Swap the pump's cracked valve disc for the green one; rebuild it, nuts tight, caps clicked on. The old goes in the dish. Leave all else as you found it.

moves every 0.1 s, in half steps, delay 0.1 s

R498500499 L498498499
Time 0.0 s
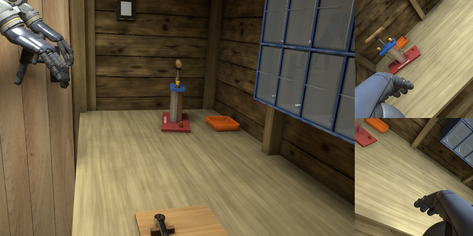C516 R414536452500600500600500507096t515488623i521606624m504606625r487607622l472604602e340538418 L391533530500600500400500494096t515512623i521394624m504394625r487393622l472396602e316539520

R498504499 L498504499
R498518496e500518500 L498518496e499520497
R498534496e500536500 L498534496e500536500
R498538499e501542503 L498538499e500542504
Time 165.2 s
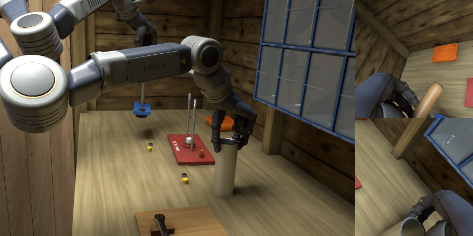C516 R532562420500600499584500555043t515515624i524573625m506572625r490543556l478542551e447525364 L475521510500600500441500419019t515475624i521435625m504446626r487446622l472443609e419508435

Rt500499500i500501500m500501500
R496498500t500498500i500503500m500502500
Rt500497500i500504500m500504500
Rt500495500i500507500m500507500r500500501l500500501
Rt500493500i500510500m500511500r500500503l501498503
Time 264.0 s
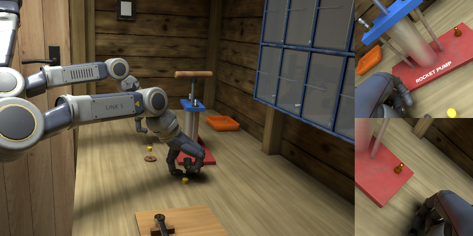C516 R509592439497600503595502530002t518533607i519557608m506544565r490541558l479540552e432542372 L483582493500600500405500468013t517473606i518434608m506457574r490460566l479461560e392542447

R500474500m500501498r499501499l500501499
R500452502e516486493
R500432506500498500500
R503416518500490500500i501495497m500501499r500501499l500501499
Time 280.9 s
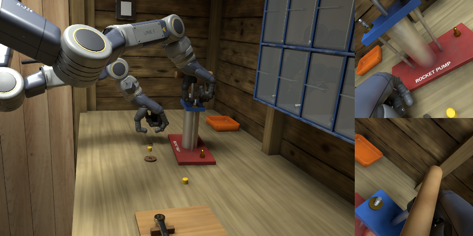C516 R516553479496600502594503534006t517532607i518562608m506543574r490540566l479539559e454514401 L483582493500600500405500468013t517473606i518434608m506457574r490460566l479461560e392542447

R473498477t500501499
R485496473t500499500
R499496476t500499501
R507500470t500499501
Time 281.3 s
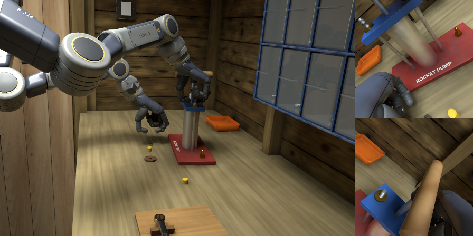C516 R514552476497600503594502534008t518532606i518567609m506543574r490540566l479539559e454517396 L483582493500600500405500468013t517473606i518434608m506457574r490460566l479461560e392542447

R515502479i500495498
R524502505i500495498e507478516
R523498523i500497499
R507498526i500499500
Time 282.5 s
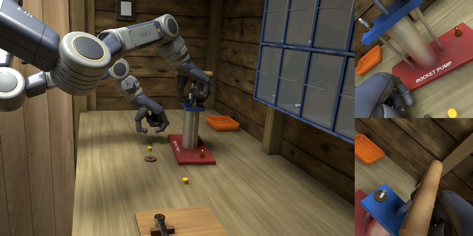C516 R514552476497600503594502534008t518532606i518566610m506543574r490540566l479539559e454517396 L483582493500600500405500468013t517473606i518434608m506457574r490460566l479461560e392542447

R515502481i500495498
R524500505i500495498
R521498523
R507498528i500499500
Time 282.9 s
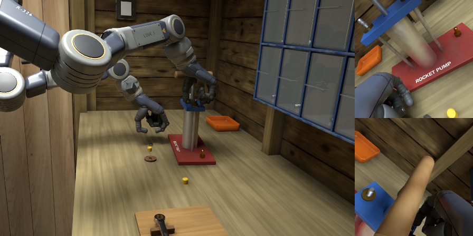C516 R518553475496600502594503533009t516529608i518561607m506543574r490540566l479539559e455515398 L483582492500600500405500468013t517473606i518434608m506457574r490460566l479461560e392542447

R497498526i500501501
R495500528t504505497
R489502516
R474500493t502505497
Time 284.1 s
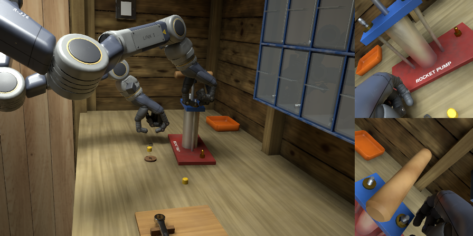C516 R517553468496600502589503545006t517532607i518561607m506543574r490540566l479539559e454518390 L483582493500600500405500468013t517473606i518434608m506457574r490460566l479461560e392542447

R502498498500496498500i500501501
hold
R496498500500500500500
L498508498
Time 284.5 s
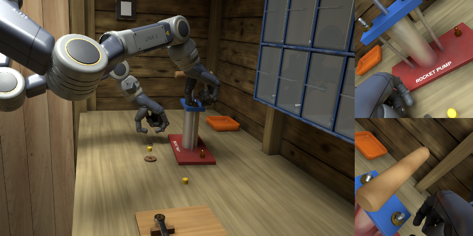C516 R518553468496600502589502546006t517532607i518562608m506543574r490540566l479539559e454518390 L483582493500600500405500468013t517473606i518434608m506457574r490460566l479461560e392542447

L498526498500498500500
L498536498
L498534500500498498500
L498530500
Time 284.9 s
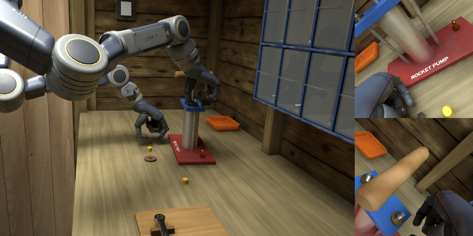C516 R518553468496600502589502546006t517532607i518562608m506543574r490540566l479539559e454518390 L483589493500600500406500467013t517473606i518434608m506457574r490460566l479461560e390544449

L498524498
L498514500
L498504500
L498500500
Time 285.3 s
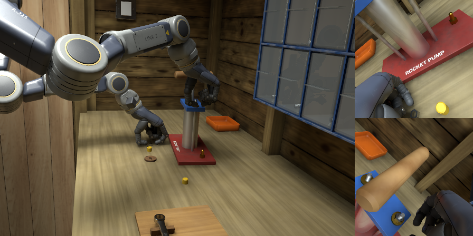C516 R518553468496600502589502546006t517532607i518562608m506543574r490540566l479539559e454518390 L483593492500600500406500467013t517473606i518434608m506457574r490460566l479461560e389544450

Lt500496501i500505500
hold
Lt500496500i500505500
Lt501497500i501506500
hold
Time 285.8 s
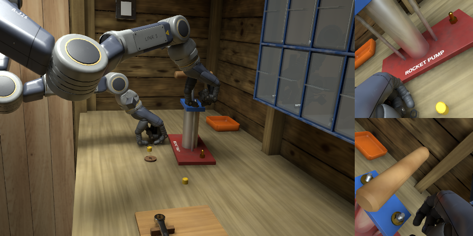C516 R518553468496600502589502546006t517532607i518562608m506543574r490540566l479539559e454518390 L483593492500600500406500467006t517469607i518438608m506457574r490460566l479461560e389545450

Lt500498500i501506500
Lt500498500i501506500
Lt500500499i500501499
Lt500499498i500502497m500500499r500500499l500500499
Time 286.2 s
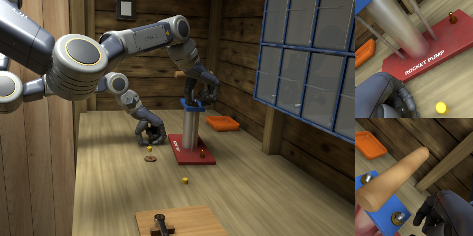C516 R518553468496600502589502546006t517532607i518562608m506543574r490540566l479539559e454518390 L483593492501600500406501467002t518468607i519444609m506457574r490460566l479461560e389544449

Lt500496497i500504496m500500497r500500497l501500497
Lt500497498i500503498
Lt501496498i501505498m500500497r500500497
Lt500497498m500500497r500500497l501500497
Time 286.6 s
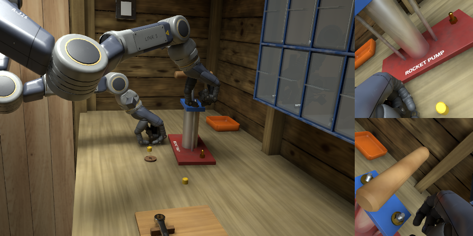C516 R518553468496600502589502546006t517532607i518562608m506543574r490540566l479539559e454518390 L483593492500600500406500467002t518467606i518443608m506457572r490460564l479461557e389544449

Lm500500497r500500497
Lm500500497r500500497
Lm500500497r500500497l500500498
hold
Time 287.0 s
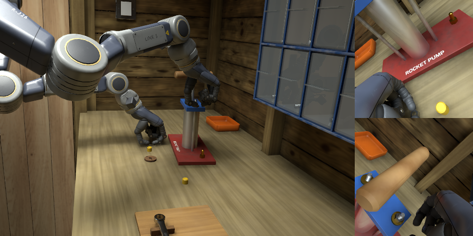C516 R518553468496600502589502546006t517532607i518562608m506543574r490540566l479539559e454518390 L483593492501600500406501467002t518467606i519443608m506457568r491460560l479461555e389544449

Lm500500497r500499497l500500498
hold
L498502500
Lm500499498r499499499l500499499
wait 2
R494498492 L498490500m500499499r500499499l500499499e510492492
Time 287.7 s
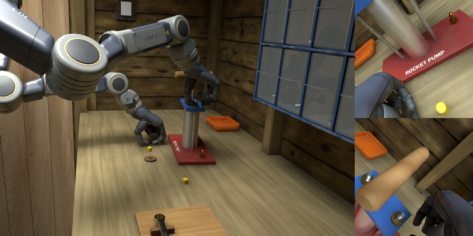C516 R518553468496600502589502546006t517532607i518562608m506543574r490540566l479539559e454518390 L483593492501600500406501467002t518467606i519443608m506456563r490459557l479460552e389544450

R491496482 L498476500
R487494470 L500456500
R485494459t500497500i499503500 L500436500500502500500
R490498438 L502416502500510500500
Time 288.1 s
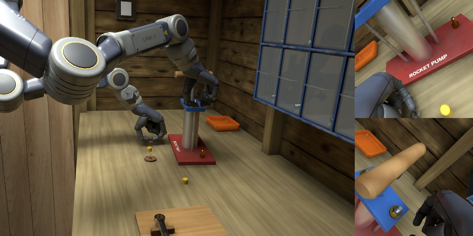C516 R516552463496600502589502546006t517532607i518562608m506543574r490540566l479539559e453521384 L483586493501600500406500467002t518467606i519443608m506455563r490458556l478459551e391542447

R495500420500502500500e484518441 L506404504500516500500e548476492
R499504416500506500500e482518441 L508402506500520502500e560468492
R503508420500508500500e480518451 L510402506500522500500e566464496
R504508430500506502500 L512404508498522500500
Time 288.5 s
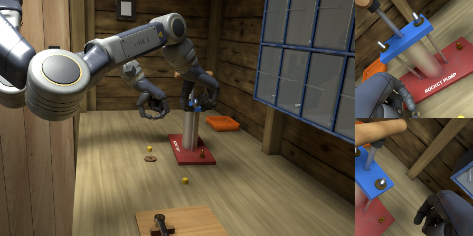C516 R516552446497600502590502544010t517529607i517565608m506543574r490540566l479539559e449525372 L485565494500600500402500479002t518466606i519443608m506455563r490458556l478459551e403536446

R502506440500504502500 L514408510498520500500
R501502458500504500500 L528422513500516500500
R501502476 L541442517500512500500
R498500490498502500500 L561466524500508500500e567454524
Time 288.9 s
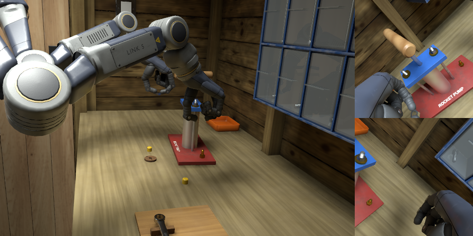C516 R517554434496600503591502540010t517529607i517565608m506543574r490540566l479539559e445528366 L490547496500600500400500493002t518466606i519443608m506455562r490458556l478459551e418527448

L575484529e561456530
L579494523
L574500515
L550502494
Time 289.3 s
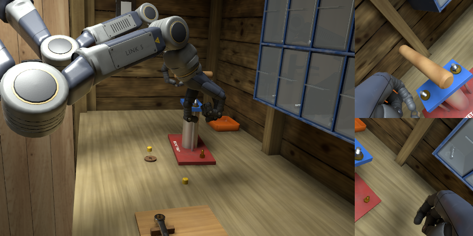C516 R517554434496600502592502540010t517529607i517565608m506543574r490540566l479539559e445528366 L507543501499600500400499496002t518466606i519443608m506455562r490458556l478459551e429519456

R498498500 L525504477
L509502474
L503502484
L500500494
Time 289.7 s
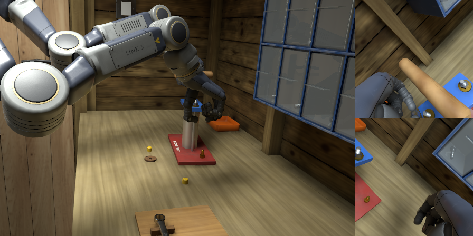C516 R517554434496600502592502540010t517529607i517565608m506543574r490540566l479539559e445528366 L513544498500600500400500496002t518466606i519443608m506455562r490458556l478459551e429518455

hold
hold
hold
hold
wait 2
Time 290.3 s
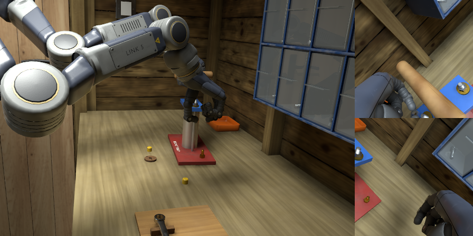C516 R517554434496600502592502540010t517529607i517565608m506543574r490540566l479539559e445528366 L513544497500600500400500495002t518466606i519443608m506455562r490458556l478459551e429518455

L498510500
L498522498
L498520498
L500514500
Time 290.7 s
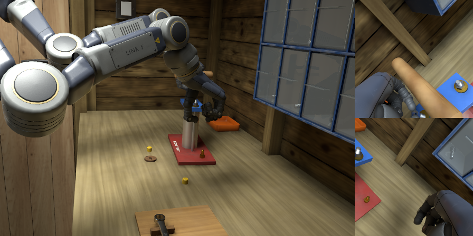C516 R517554434496600502592503540010t517529607i517565608m506543574r490540566l479539559e445528366 L513547497500600500400500495002t518466606i519443608m506455562r490458556l478459551e428520455

L498512500
L496510500
L498510500
L498510502e502498498
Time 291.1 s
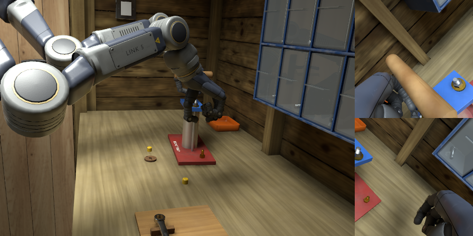C516 R517554434496600502592503540010t517529607i517565608m506543574r490540566l479539559e445528366 L513550497500600500400500495002t518466606i519443608m506455562r490458556l478459551e427521455

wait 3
Lt500498499i501505498r500499500
Lt500499499i500502499
Lt500501500i500499500r500501500
Lt500503500i500498500r500501500
Lt500504500i500496500
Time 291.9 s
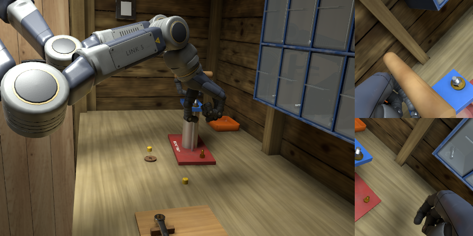C516 R517554434496600502592503540010t517529607i517565608m506543574r490540566l479539559e446528366 L513551497500600500400500495003t518467606i519442608m506455562r490458556l478459551e427521455

Lt500501500
L498500502500498500500i500497500m500501504r500500503l500500502
L496502508500484500500m500502507r500501504l500501503
L496502514500470500500i499499499m500501508l501502506
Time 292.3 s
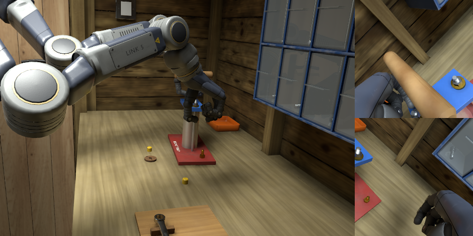C516 R517554434496600502592503540010t517529607i517565608m506543574r490540566l479539559e446528366 L513551497500600500400500493006t518469606i519438608m506456564r490458558l478459552e427521454

L495502518500464500500m500500507r500501506l500501504
L494502514500466498500m500500505l500500503
L486502498500480498500t499500500m500500502r500500504l500500502
L477500479m500500502
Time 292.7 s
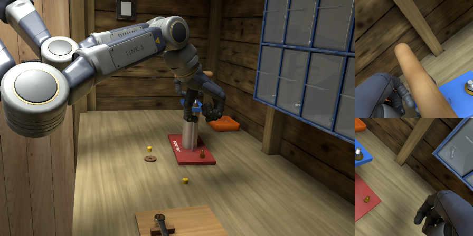C516 R517554434496600502592503540010t517529607i517565608m506543574r490540566l479539559e446528366 L512552500501600500405500469006t518468606i518437608m506457573r490460564l478460557e424523452

L485498473r500500502l500500502
L499500476i500501500
L505500470500500502500i501505499l501500501
L507500472
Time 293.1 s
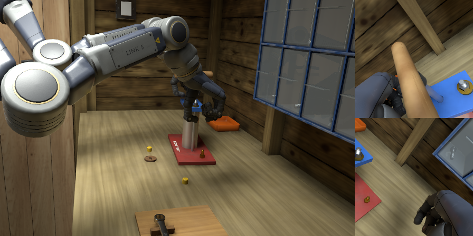C516 R517554434496600502592503540010t517529607i517565608m506543574r490540566l479539559e446528366 L511552496501600500405501467009t517468606i517433609m506457574r490460566l478460559e422523450

L516498495500502500500i501507498e514484504
R496498500 L523498521
L515500531i500500499
L501500528i500499500
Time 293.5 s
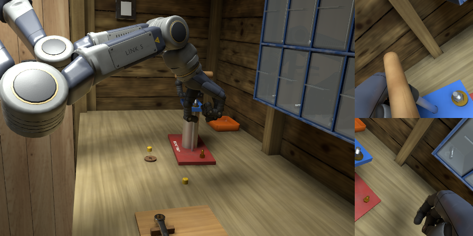C516 R517554433496600502592502540010t517529607i517565608m506543574r490540566l479539559e445528366 L514552496500600500405500468006t518470606i518440607m506457574r490460566l479460559e425521452

L491498528
L485500528t498497499
L480502509t497496498
L472500485
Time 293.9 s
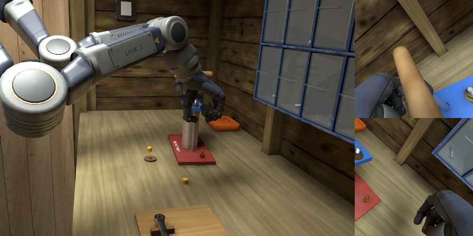C516 R517554433496600502592502540010t517529607i517565608m506543574r490540566l479539559e445528366 L513552500500600500405500468006t518469607i518439607m506457574r490460566l479460559e425522452

L481498471t499500500
L495498472t501501500
L503498470
L507500470
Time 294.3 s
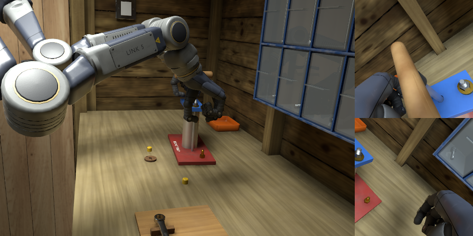C516 R517554434496600502592503540010t517529607i517565608m506543574r490540566l479539559e445528366 L511552496501600500406501467008t517468606i517433609m506457574r490460566l479460559e422523450

L516500495i501507498
L525498521t500500501
L517498531i500501500
L499500528i500499500e512492508
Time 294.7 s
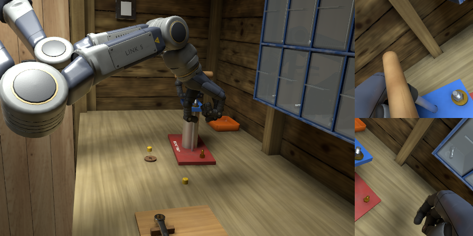C516 R517554433496600502592502540010t517529607i517565608m506543574r490540566l479539559e445528366 L515552496500600500405500468006t519469607i518439608m506457574r490460566l479460559e425521452

L489500528t498498499
L487500528
L480500509t496496497
L473500483t498497498
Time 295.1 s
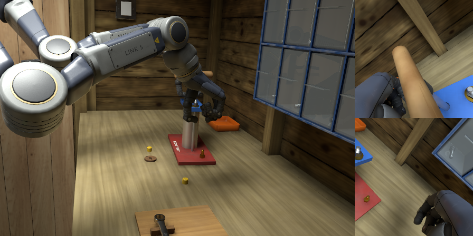C516 R517554433496600502592502540010t517529607i517565608m506543574r490540566l479539559e445528366 L513552500500600500405500468006t518469607i518438608m506457574r490460566l479460559e425522452

L481498471t500499500
L495498474t501501501
L503500470
L507500472i501506498
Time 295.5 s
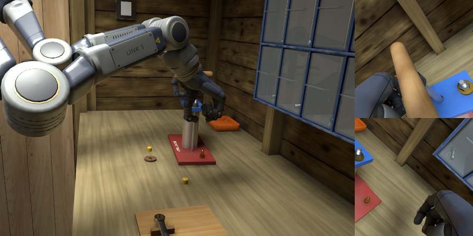C516 R517554434496600502592503540010t517529607i517565608m506543574r490540566l479539559e445528366 L511552496501600500405500467008t517468606i517433609m506457574r490460566l479460559e422523449

L516498495i501507498
L525496521
L515498531i499500500
L499502528i500499501
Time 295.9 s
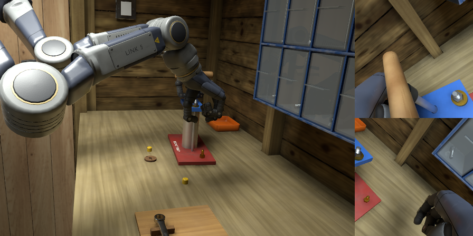C516 R517554433496600502592502540010t517529607i517565608m506543574r490540566l479539559e445528366 L515552496500600500405500468006t518470607i518440607m506457574r490460566l479460559e425521452

L489500528i500498500
L485500530t497497498i500499500
L478502511t496496498e494502492
L472502485
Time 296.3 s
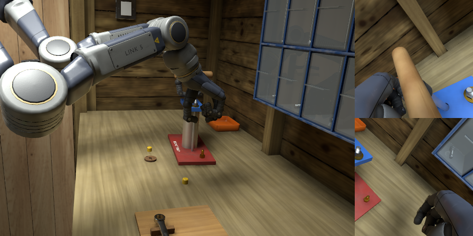C516 R517554433496600502592502540010t517529607i517565608m506543574r490540566l479539559e445528366 L513552500500600500405500468006t518469607i518438608m506457574r490460566l479460559e425522452

L481498471t500499500
L495498474t501501500
L503500470
L505500468i501506498
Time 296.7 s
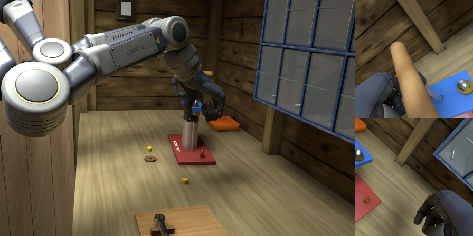C516 R517554434496600502592503540010t517529607i517565608m506543574r490540566l479539559e446528366 L511552496501600500405500467008t517468606i517433609m506457574r490460566l479460559e422523449

L501498480i501507497
Li501504499
Li500501500
Lt500500501i500499501
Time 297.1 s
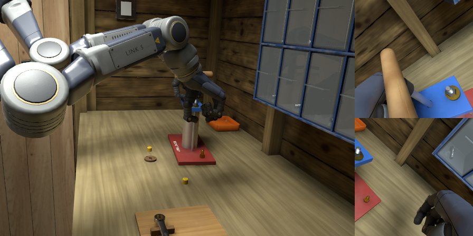C516 R517554434496600502592502540010t517529607i517565608m506543574r490540566l479539559e445528366 L511552492500600500405500468005t518468606i518439607m506457574r490460566l479460559e422523448

hold
hold
L516498515
L527498527t500500499
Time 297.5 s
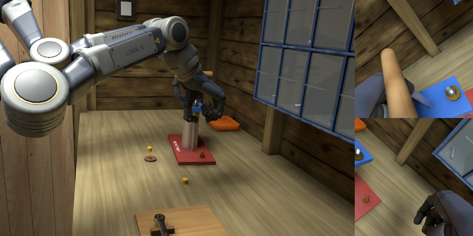C516 R517554434496600502592502540010t517529607i517565608m506543574r490540566l479539559e445528366 L513552493500600500405500468006t518468607i518438608m506457574r490460566l479460559e423522450

L517498531
L499498526
L489498528
L485498530t496498499
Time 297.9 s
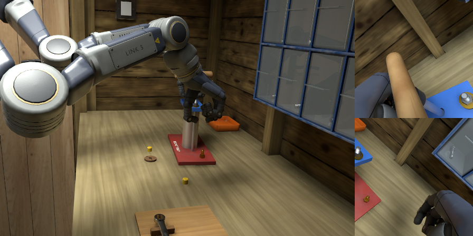C516 R517554433496600502592502540010t517529607i517565608m506543574r490540566l479539559e445528366 L514552497500600500405500469008t522470607i518438608m506457574r490460566l479460559e426521452

L475500515t494497498
L472500491
L483500473t499499500
L497498472e492494486
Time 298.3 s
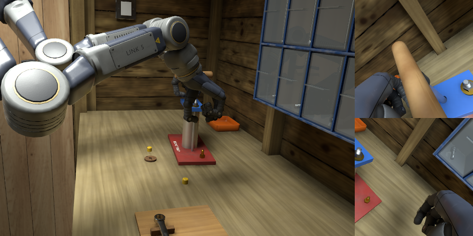C516 R517554434496600502592503540010t517529607i517565608m506543574r490540566l479539559e446528366 L510552498501600500405501467006t516468606i518436609m506457574r490460566l479460559e423524451

L503498468t501500501
L505500472t501500500
L516500497i500505498
L525498523i500502499
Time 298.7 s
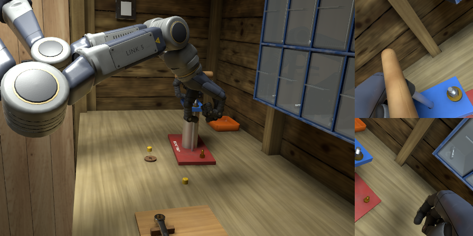C516 R517554433496600502592502540010t517529607i517565608m506543574r490540566l479539559e445528366 L513552493500600500405500468006t517468606i518438608m506457574r490460566l479460559e423522449

L515500533
L499500528i500499500
L489500530
L485500530
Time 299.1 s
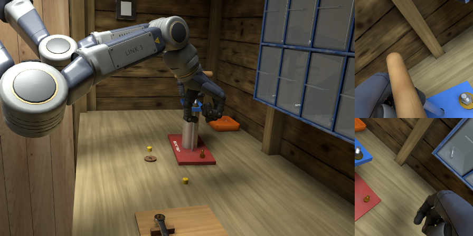C516 R517554433496600502592502540010t517529607i517565608m506543574r490540566l479539559e445528366 L514552497500600500405500469008t522470608i518438608m506457574r490460566l479460559e426521452

L475502515t494497498
L472502491t495497498
L483500475t499499499
L497496472t501500500
